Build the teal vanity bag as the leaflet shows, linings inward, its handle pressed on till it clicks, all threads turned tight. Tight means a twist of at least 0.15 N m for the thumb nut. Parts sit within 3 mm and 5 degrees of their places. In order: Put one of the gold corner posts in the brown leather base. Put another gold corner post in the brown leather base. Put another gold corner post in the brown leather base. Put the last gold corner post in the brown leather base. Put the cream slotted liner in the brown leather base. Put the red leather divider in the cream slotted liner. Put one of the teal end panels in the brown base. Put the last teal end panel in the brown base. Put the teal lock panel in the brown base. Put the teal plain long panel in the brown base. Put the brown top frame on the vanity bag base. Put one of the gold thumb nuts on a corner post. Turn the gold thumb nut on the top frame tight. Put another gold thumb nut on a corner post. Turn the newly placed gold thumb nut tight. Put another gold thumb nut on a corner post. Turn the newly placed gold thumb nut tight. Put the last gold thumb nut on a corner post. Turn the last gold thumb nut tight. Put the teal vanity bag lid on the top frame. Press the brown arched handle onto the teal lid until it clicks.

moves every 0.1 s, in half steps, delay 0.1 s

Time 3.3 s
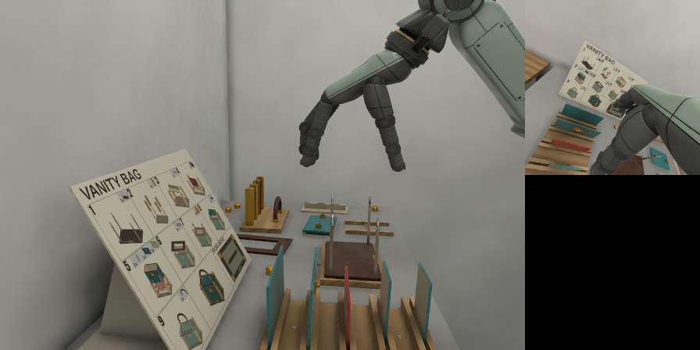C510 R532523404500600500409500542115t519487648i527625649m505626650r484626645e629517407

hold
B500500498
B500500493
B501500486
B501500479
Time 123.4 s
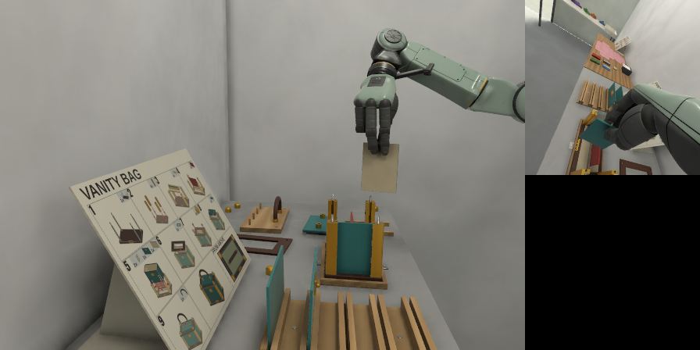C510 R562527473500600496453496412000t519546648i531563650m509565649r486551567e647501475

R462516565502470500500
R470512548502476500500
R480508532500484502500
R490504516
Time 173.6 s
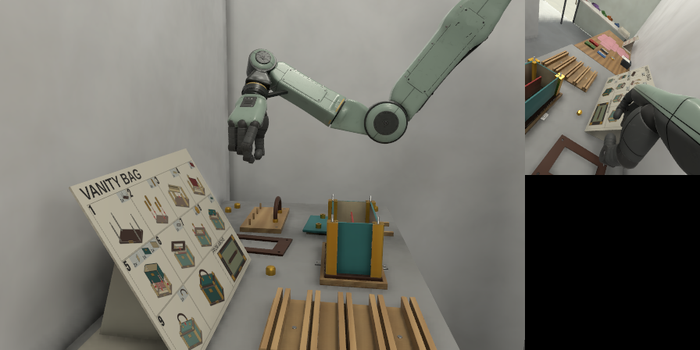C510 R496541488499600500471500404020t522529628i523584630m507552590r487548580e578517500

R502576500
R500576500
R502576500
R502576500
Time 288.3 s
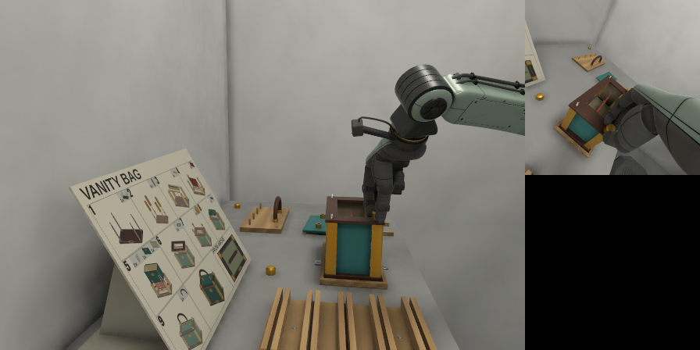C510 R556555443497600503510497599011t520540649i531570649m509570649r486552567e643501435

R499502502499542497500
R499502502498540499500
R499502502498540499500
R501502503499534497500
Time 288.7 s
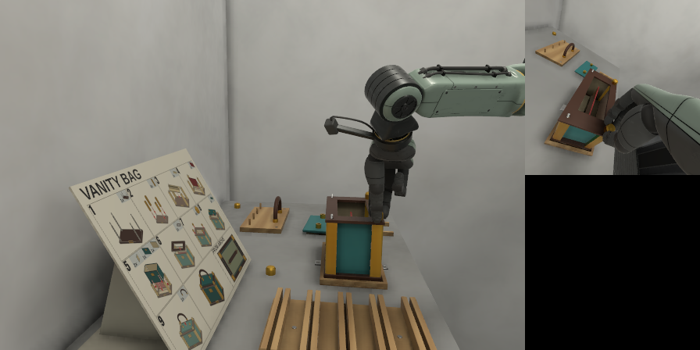C510 R555555443498600503543498590011t520540649i531570649m509570649r486552567e631488433

R501502503499518497500
hold
R501500503
hold
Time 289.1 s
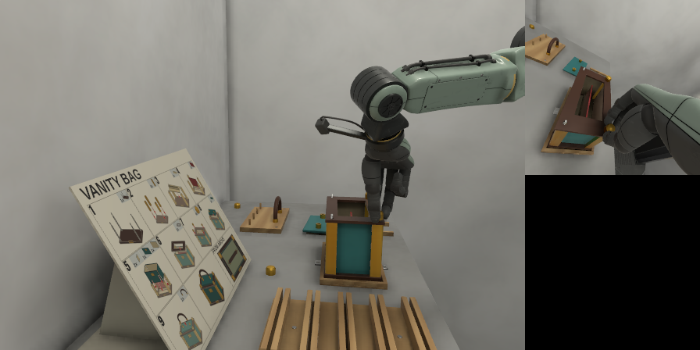C510 R555555443499600504553497585011t520540649i531570649m509570649r486552567e625480433

Rt502511497i498494498m500497499
R501502503498498499500t500503500i500499500m500499500
R501502503498494499500t500499500i500501500m500501500
R501500503497492501500
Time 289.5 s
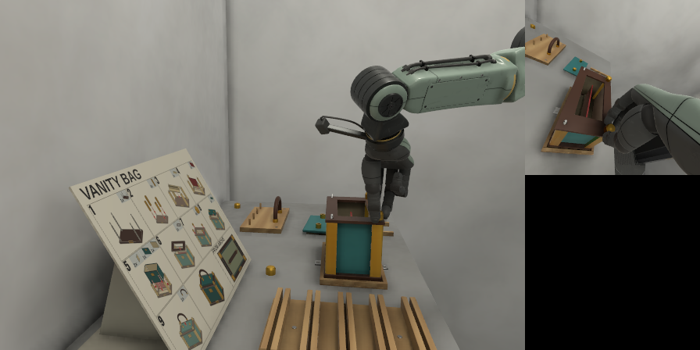C510 R556555443499600503552498585013t519538649i531570650m509570650r486552567e625480433

R499500502496492500500t500500499i500501500m500501500
R497500501494490499500i500501500m500501500
R497500501496482500500t500497500i500504500m500504500
R497500501498466499500t500494500i500507500m500508499r500498504
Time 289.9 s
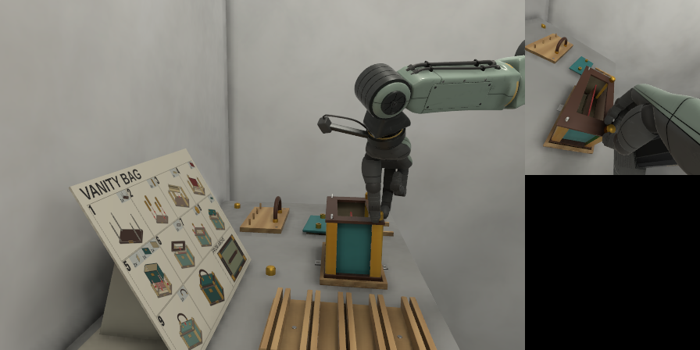C510 R555555443499600500545501589016t519537649i531572650m509573650r486552567e628484434

R500500500500452500500m500509499r501497508
R503500499500446500500t500498500m500505500r501497508
R502500501500442500500t500501500m500501501r501499507
R500500500502434501500r500499505
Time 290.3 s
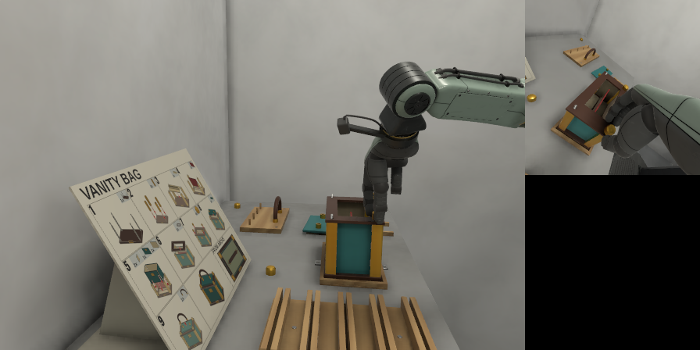C510 R555555443500600499510501600029t519532649i531578650m509581649r487549575e638496435

R500502500501428503500i499501500m500499500
R500502500499424502500
R500502500500422500500r500500501
R500500500500424500500
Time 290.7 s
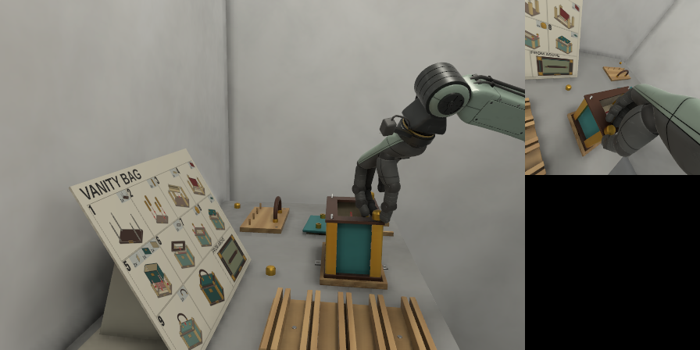C510 R555555443500600499448501586027t519533649i530579650m509580650r487548579e656511441

R500500500499426502500
R500502500499428502500
R500502500499432502500
R500500500497434501500
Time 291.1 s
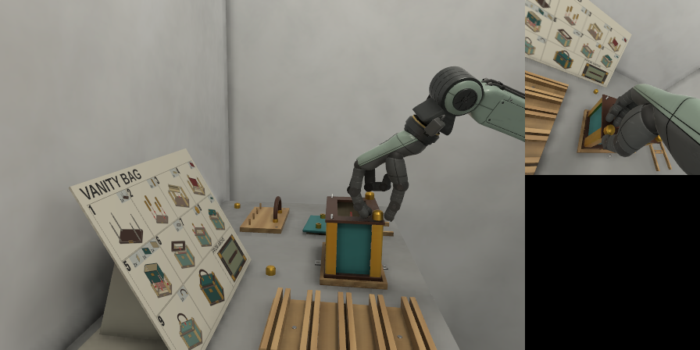C510 R555555443500600500414500551027t519533649i530579650m509580650r487548580e665516446

R500502500498436499500
R499502502498436499500
R497502501497436501500
R498500499497438501500
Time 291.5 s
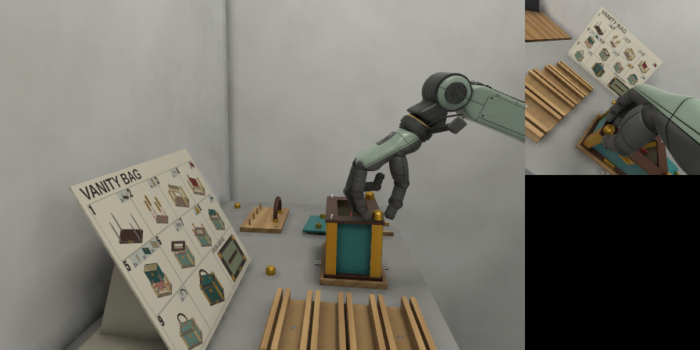C510 R555555443501600500400501503027t519533649i530579650m509580650r487548580e668518451

R500500500498438499500
R500502500498436499500
R500500500498434499500
R499500502498432499500
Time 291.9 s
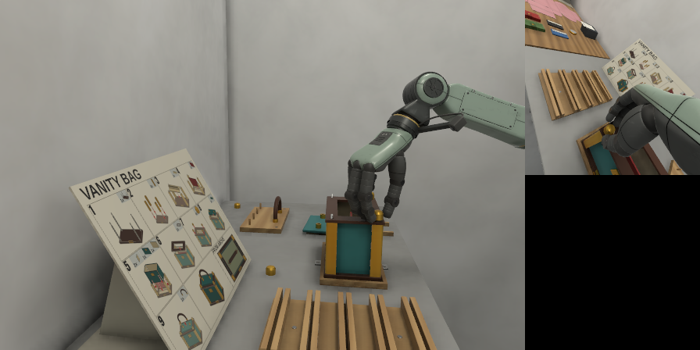C510 R555555443500600500413501450027t519533649i530579650m509580650r487548580e663516457

R497500501498430499500
R498500499499426497500
R500500500499424497500
R500500500498426499500
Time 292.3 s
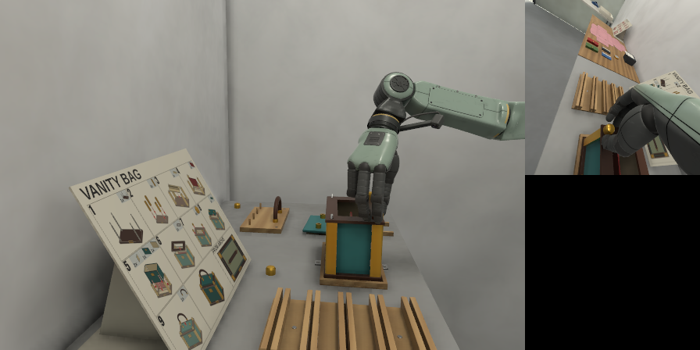C510 R555555443500600501447501415027t519533649i530579650m509580650r487548580e653510461

R500498500499428497500
R500498500501432498500
R500498500501442498500
R502500501499450497500
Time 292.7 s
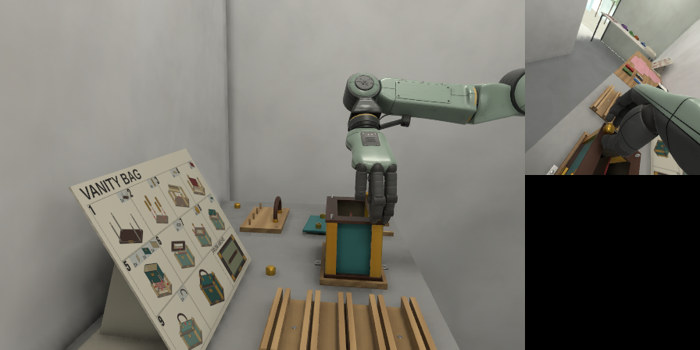C510 R555555443500600501503501400027t519533649i530579650m509580650r487548580e634494463

R500498500500452500500
R500498500500456500500
R500498500501474498500
R500498500500492500500
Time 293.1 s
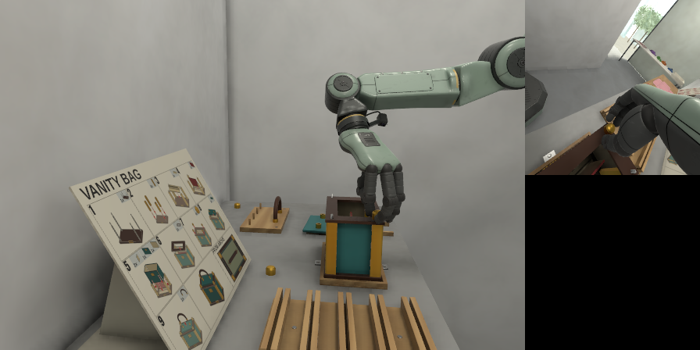C510 R555555443500600501532500405027t519533649i530579650m509580650r487548580e625484462

hold
hold
hold
hold
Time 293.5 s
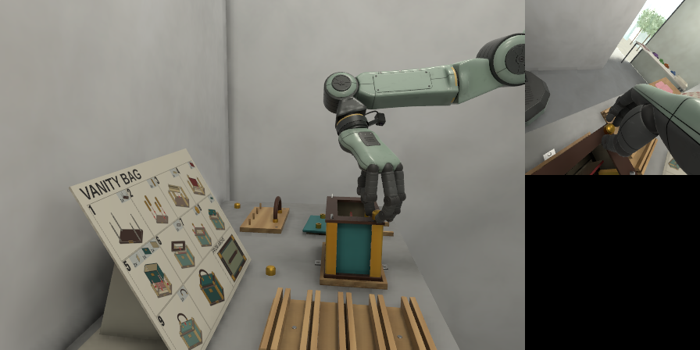C510 R555555443500600501533501406027t519533649i530579650m509580650r487548580e624482462

Rt500504500i500498500m500497500
Rt500505500i500496500m500495500
R500500500t500505500
Rt500505500i500496500m500495500
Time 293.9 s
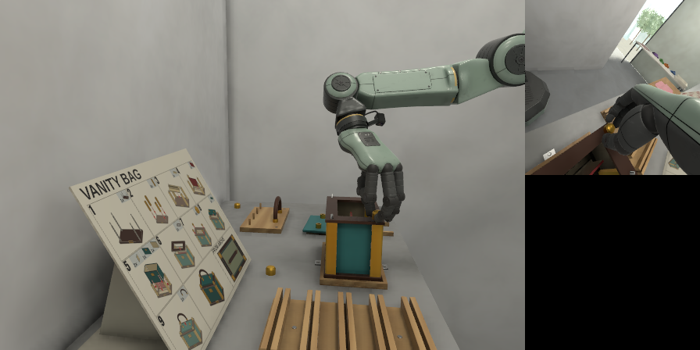C510 R555555443500600501533501406020t520537649i530577650m509576650r487548580e624482462

Rt500504500i500496500m500495500
Rt500499500i500496500m500495500
Ri500501500m500495500
Rt500506498i500499499m499499499
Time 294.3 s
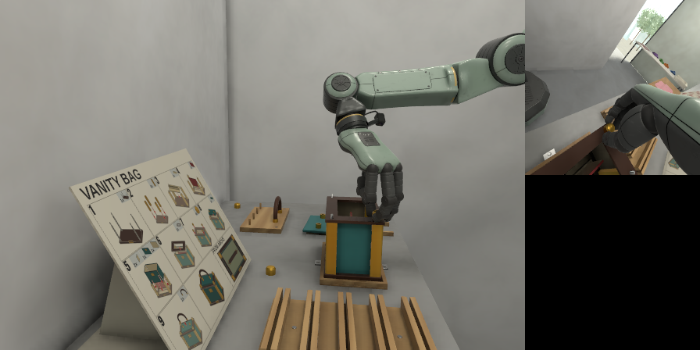C510 R555555443500600501533501406016t519537649i531574650m509571650r487548580e624482462

Rt501514497i500496499m499497498r500501497
Rt501515496i499494499m499497498r500500496
R500500500500510500500t501511497i499496499
R501500498500530500500t501511497i499495498m500496498r500500497
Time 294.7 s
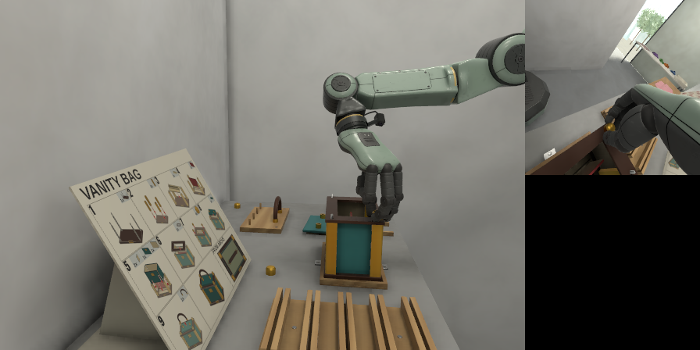C510 R555555443500600501530501405012t519541648i531573650m508571650r487548576e625483462

R501498498500544500500t501512497i499494498m500495498r500500497
R501498498500548500500t502514496i499493498r500500497
R501500498500552500500t502516495m500494497r500501497
R501500498500562500500i499493498r500501497
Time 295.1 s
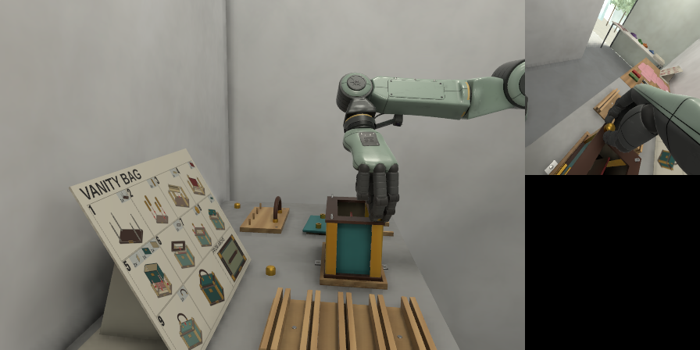C510 R555555443501600501499501400012t519541649i531573650m508570649r487548573e633493463

R500498500500568500500r500501497
R500498500499572502500r500501497
R498500499499574502500
R499500497502574501500
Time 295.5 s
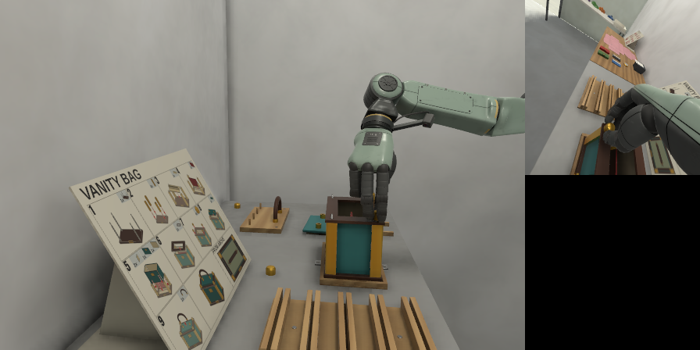C510 R555555443501600500448500415011t519541649i531573650m508570649r487550569e648507462

R498498499502572501500i498492498r500502498
R498500499502570501500
R498500499502568501500
R498500499502566501500
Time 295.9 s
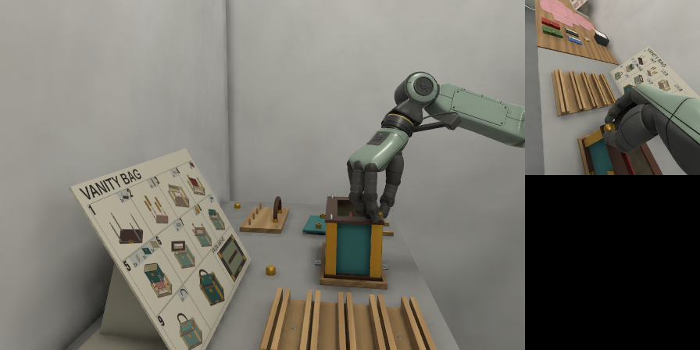C510 R555555443501600499408501460011t519541649i531573650m508570649r487552567e664516456

R498500499502564501500
R498500499502562501500
R497500501502562501500
R497500501500564500500
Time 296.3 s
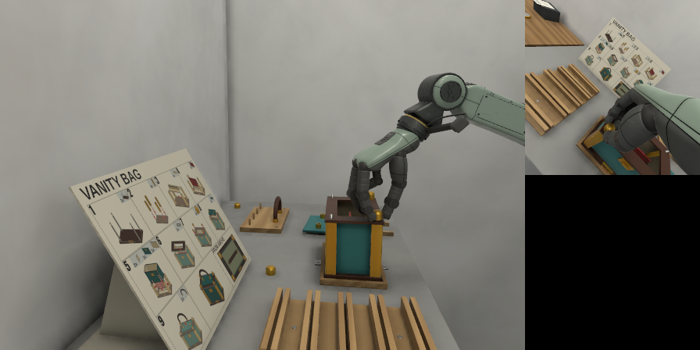C510 R556555443501600499400501502011t519541649i531573650m508570649r487552567e668518453

R496500500501566498500
R496500500503566499500
R497500501503566499500
R499502502504570497500
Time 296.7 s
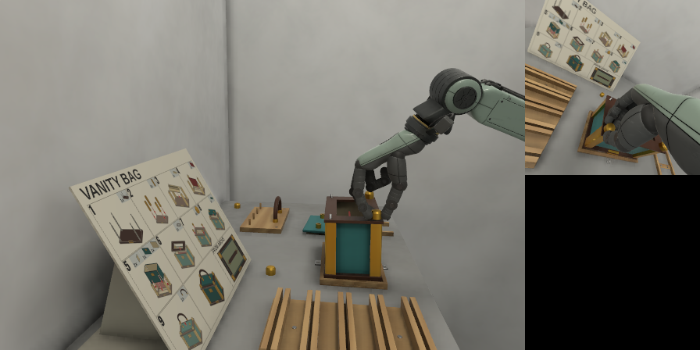C510 R555555443499600498413501550011t519541649i531573650m508570649r487552567e667518448

R497502501504574497500
R497500501501578498500i499492497m500496499
R496500503501578498500
R496500503502578496500
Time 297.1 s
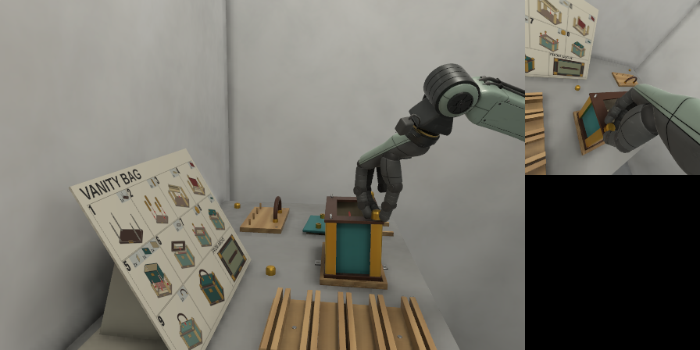C510 R555555443498600498454501589011t519541649i531572650m508570649r487552567e658512441

R499500502502576496500
R499500502502574496500
R498500504501568498500
R498498504501558498500
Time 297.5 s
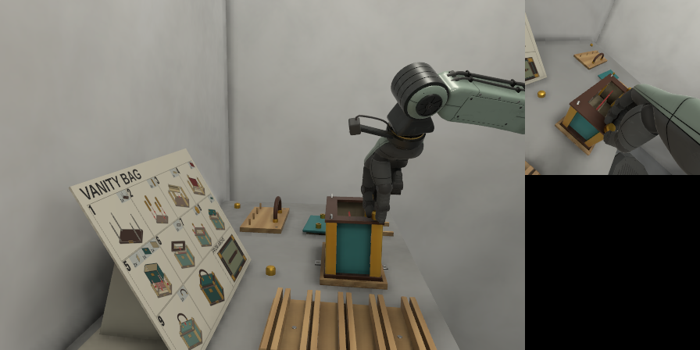C510 R555555443498600499516501599011t518540649i531571649m508570649r487552567e639497435

R498498504499550497500
R498498504499546497500
R498498504499542497500
R498498504499526497500t505516495m500495498
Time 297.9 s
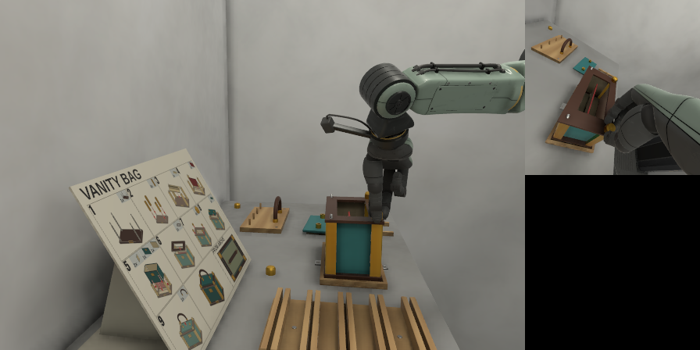C510 R555555443498600500546501589011t518541649i531571649m508570649r487552567e630487434

hold
hold
R501498503501498498500t503512496i498495498m500496498
R500498504501494498500t501504499i499498500m500499500
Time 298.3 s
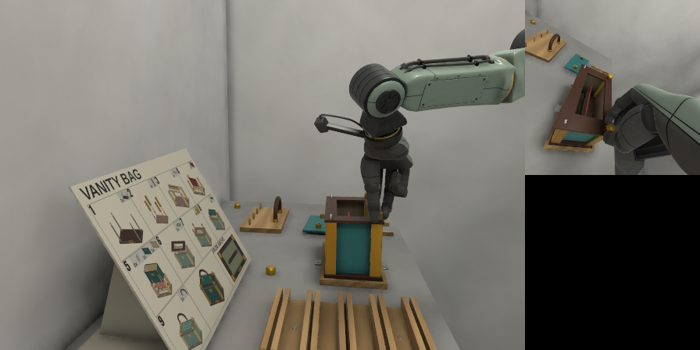C510 R555555443499600500553501585011t519540649i531572649m508570649r487552567e625481434

R500500504500492500500t499500500i501500500m500501500
R501498503500492500500t499500500i501500500
R501500503499490497500t500500499i500501500m500501500
R499500502499484497500t501500500i500502500m500501500
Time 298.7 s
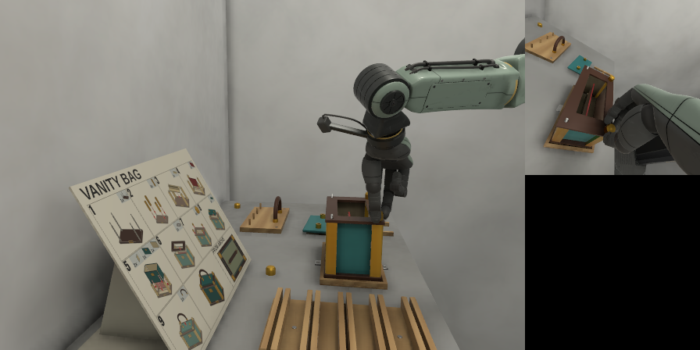C510 R555555443499600500547501588015t518538649i531572649m508572650r487552567e628484434

R497500501500468500500t501498500i500504500m500503500
R500498500500452500500t501495500i500506500m500507500r500498504
R502498501500446500500t501494499m500507499r500497507
R502500501502442501500t501497500m500505500r500497508
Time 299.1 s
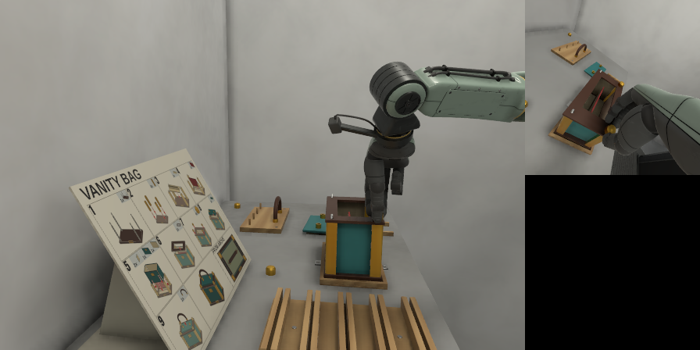C510 R555555443499600499517501599025t519534649i531578650m508578650r487550571e637496435

R501502498502434501500m500501500r500498507
R501502498500428500500r500499506
R502502501500424500500
R502502501500424500500
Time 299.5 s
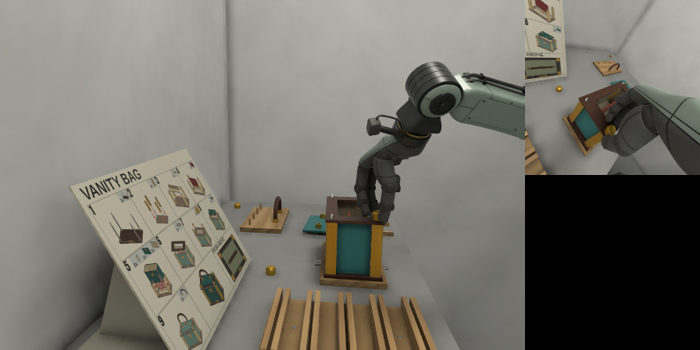C510 R555555443500600499470501596027t519533649i531579650m508580650r487548578e649506438

R500500500500424500500
R499500502499426502500
R499502502499428502500
R500502500499430502500
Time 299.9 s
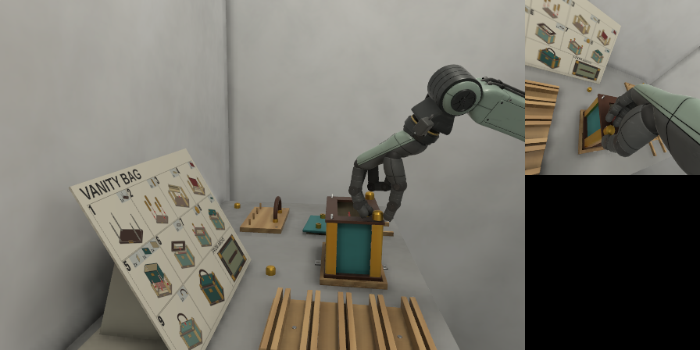C510 R555555443501600500418501558027t519533649i531579650m508580650r487548579e664516446

R500502500497434501500
R500502500498436499500
R500502500500436500500
R500502500498436499500
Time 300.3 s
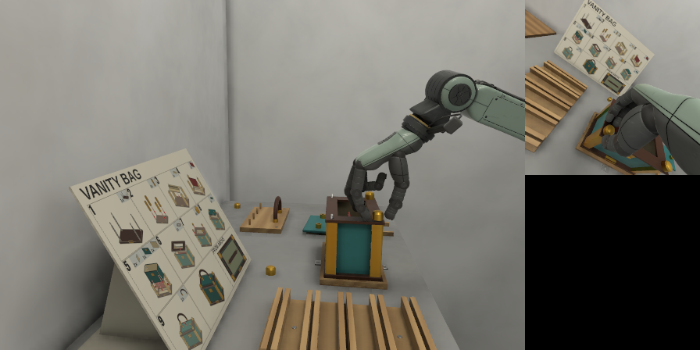C510 R555555443501600500401500511027t519533649i531579650m508580650r487548579e668518451

R500502500498438499500
R499500502497438501500
R499500502498436499500
R499500502498434499500
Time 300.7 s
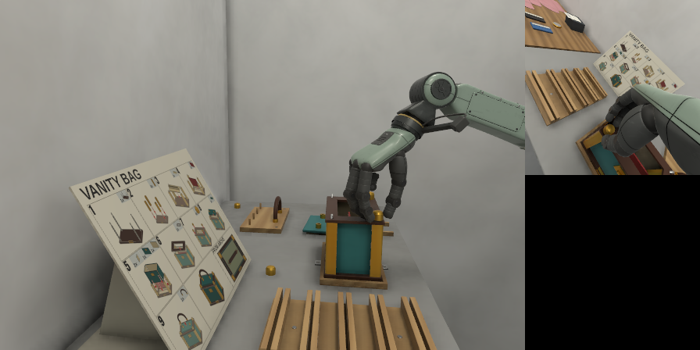C510 R555555443500600500405500469027t519533649i531579650m508580650r487548579e667518455

R498500499498432499500
R500502500499430497500
R500500500499428497500
R500500500498426499500
